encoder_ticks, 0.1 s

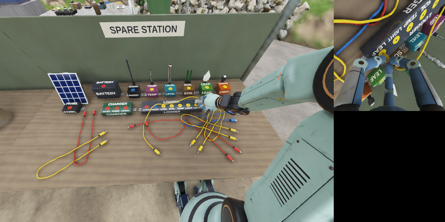R joints 16 9 130 103 34 -137, 478 -6 74, 64 36 -68, 60 34 73, 8, tips 0 -18 147, 8 4 144, -9 3 144. Torso joints 141. Base. Head -3 54. Camera 57 206 582, 58 -3 -81, -5 -100 0
2229,2148,3530,3215,2440,487,8,0,-18,147,8,4,144,-9,3,144,141,0,0,2048,2015,2667

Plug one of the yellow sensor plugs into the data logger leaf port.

2228,2152,3529,3217,2437,486,0,0,-18,147,-4,0,138,3,0,138,141,0,0,2048,2014,2665
